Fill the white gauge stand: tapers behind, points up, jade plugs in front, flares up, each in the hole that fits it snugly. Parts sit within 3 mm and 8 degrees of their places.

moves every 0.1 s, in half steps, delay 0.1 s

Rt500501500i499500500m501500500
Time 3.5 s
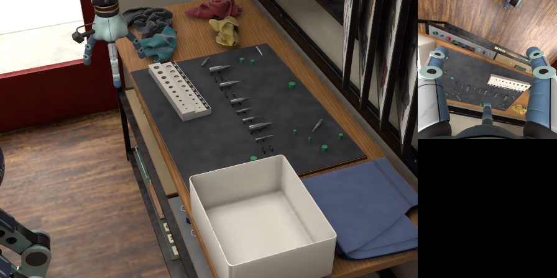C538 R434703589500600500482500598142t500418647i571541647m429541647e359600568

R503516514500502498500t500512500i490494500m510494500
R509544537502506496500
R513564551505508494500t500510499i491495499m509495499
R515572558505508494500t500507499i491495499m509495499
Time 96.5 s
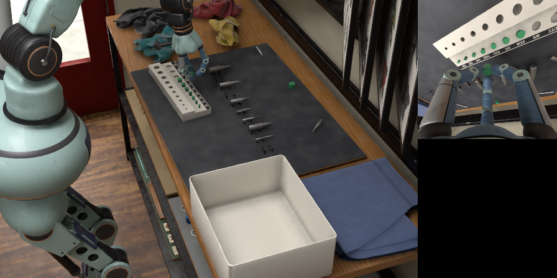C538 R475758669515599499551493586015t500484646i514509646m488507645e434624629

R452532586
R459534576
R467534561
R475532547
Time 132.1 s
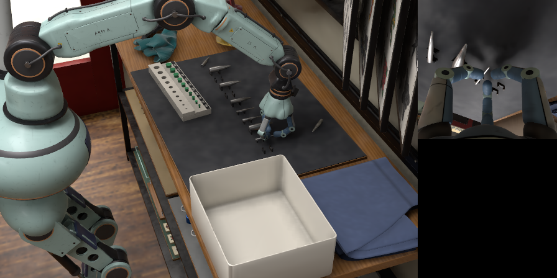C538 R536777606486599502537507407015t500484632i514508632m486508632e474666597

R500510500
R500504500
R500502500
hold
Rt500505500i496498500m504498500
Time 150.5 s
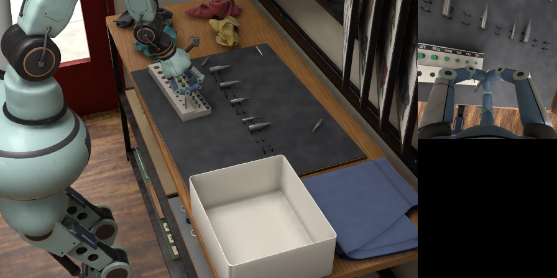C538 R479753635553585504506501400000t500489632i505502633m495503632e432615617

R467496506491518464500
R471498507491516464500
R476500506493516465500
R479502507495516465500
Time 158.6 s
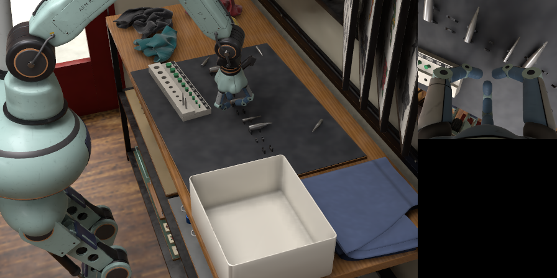C538 R512765630496598521529521407019t500482632i515509632m485509633e459637604

R543522503472486513500
R540522505469486506500
R534522505470490502500
R517516505484496500500
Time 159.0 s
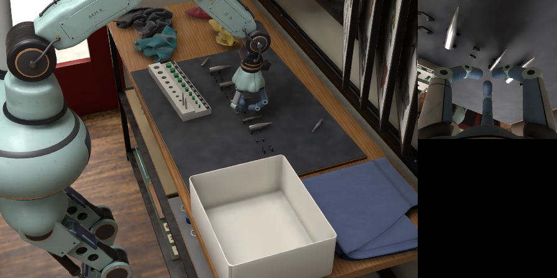C538 R520770630488599498537502407019t500482632i515509632m485509633e465650611

R506510502
hold
hold
hold
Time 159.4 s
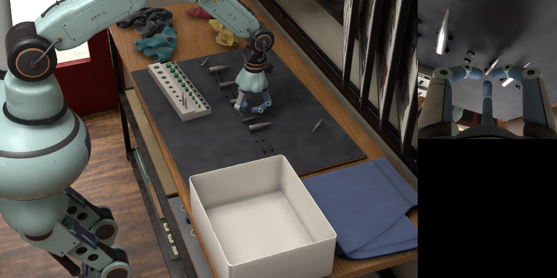C538 R521771630489599496537500407019t500482632i515509632m485509633e465652612

hold
hold
R519504499
R536510497
R536518495
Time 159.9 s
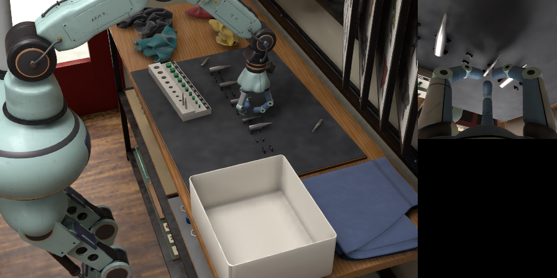C538 R526773630489599496537501407019t500482632i515509632m485509633e467656611

R526520495
R513524497
R504526499
R500518500
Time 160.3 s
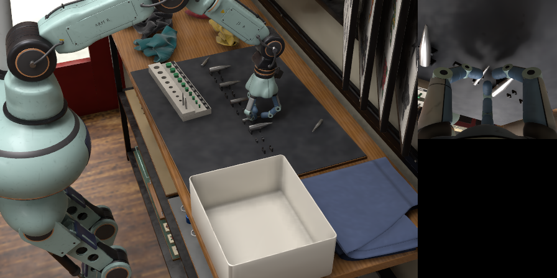C538 R528777629488599496537501407019t500482632i515509632m485509633e469662611

R500510500
hold
hold
Rt500505500i496498500m504497500
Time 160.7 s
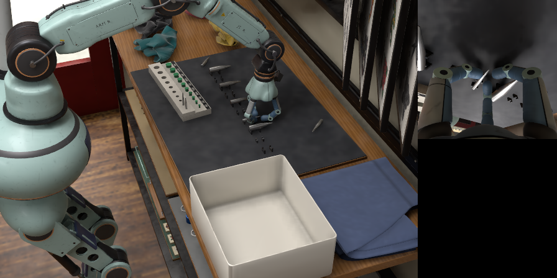C538 R528779629489599496537500407019t500483632i515509632m485509633e470663611

hold
Rt500504500i496498500m504497500
Rt500504500i496497500m505498500
Rt500499500i496497500m505498500
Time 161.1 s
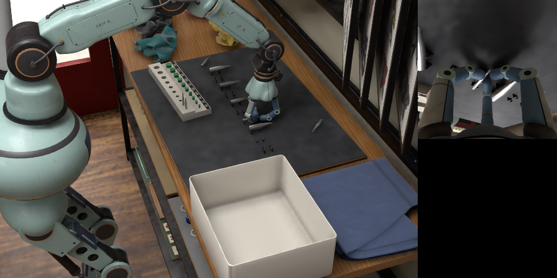C538 R528778629489599496537500407008t500487633i511506633m490506633e470663611

Ri496497500m505498500
Ri496498500m504497500
Ri495498500m504498500
Rt500504498i495498496m504497496
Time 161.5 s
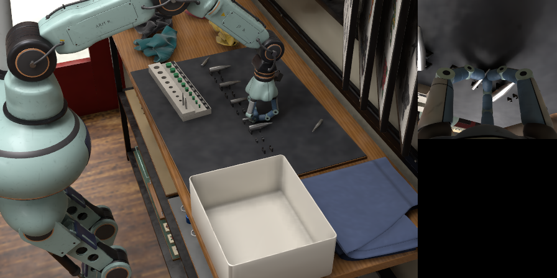C538 R528778629489599496537500407003t500486632i507503634m494503634e470663611

Rt500511494i488494489m512493489
Rt500516489i481490481m519490480
Rt500516489i481489481m520488480
hold
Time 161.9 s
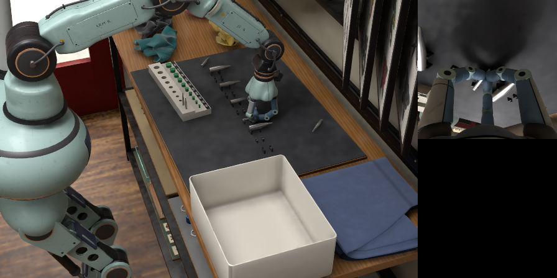C538 R528779629489599496537500407001t500488632i506503632m495504632e470663611

hold
R494486500500502500500t500516488
R485470502504502501500
R463460500511504497500
